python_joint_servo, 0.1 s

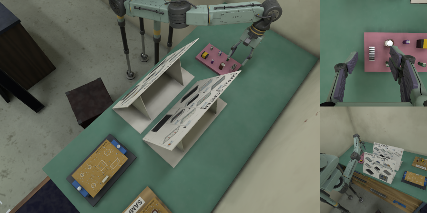R joints -76 109 -98 40 94 -110 -55, 217 655 115, 29 -7 -95, -22 -98 0, 64. Torso joints 597. Base. Camera 945 588 925, -35 -16 -92, -48 88 3
arm.servo_j([-1.330, 1.906, -1.714, 0.701, 1.649, -1.921, -0.954])
arm.gripper.move(0.064)
torso.move(0.597)
base.move(0.000, 0.000, 0.000)

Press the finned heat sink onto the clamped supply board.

arm.servo_j([-1.326, 1.882, -1.727, 0.712, 1.642, -1.890, -0.945])
arm.gripper.move(0.031)
torso.move(0.596)
